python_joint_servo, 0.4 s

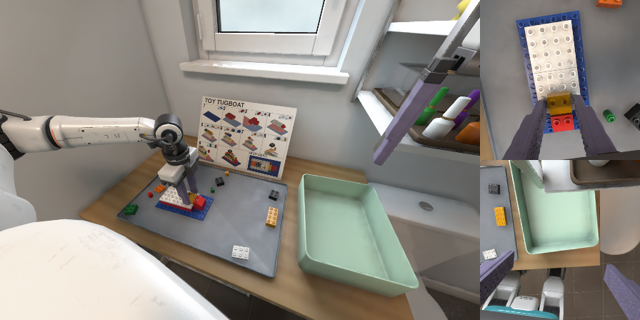R joints 135 25 -106 86 -50 98 -122, 426 -112 359, 0 0 -100, 0 -100 0, 128. L joints 103 83 -111 123 -94 82 -35, 348 373 62, 0 0 -100, 97 26 0, 39. Torso joints 376. Base. Head 31 40. Camera 143 45 514, 65 40 -64, 52 -85 0
right.servo_j([2.365, 0.434, -1.851, 1.499, -0.870, 1.712, -2.129])
right.gripper.move(0.128)
left.servo_j([1.791, 1.446, -1.945, 2.139, -1.633, 1.426, -0.618])
left.gripper.move(0.039)
torso.move(0.376)
base.move(0.000, 0.000, 0.000)
head.move(0.549, 0.699)

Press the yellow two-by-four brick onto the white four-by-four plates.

right.servo_j([2.363, 0.434, -1.851, 1.500, -0.871, 1.710, -2.129])
left.servo_j([1.896, 1.269, -1.913, 2.140, -1.508, 1.493, -0.218])
left.gripper.move(0.045)
torso.move(0.377)
